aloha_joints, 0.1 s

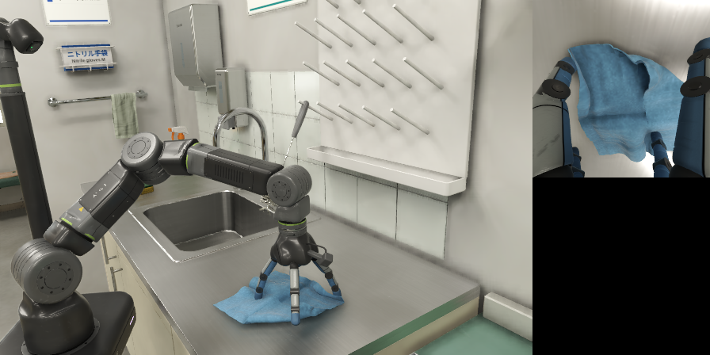R joints -41 50 -73 85 -131 -79 -25, 562 -33 16, 3 0 -100, -99 14 -3, 150, tips 0 -86 147, 113 0 131, 0 86 147, -115 0 129. Camera 486 -838 518, 3 96 -28, 100 -5 -6
[-0.722, 0.876, -1.269, 1.476, -2.288, -1.381, -0.439, 1.00, 0.000, -0.086, 0.147, 0.113, 0.000, 0.131, 0.000, 0.086, 0.147, -0.115, 0.000, 0.129]

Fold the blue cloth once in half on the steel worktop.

[-0.724, 0.865, -1.279, 1.465, -2.298, -1.397, -0.434, 0.98, 0.000, -0.080, 0.147, 0.115, 0.000, 0.129, 0.000, 0.080, 0.147, -0.115, 0.000, 0.129]
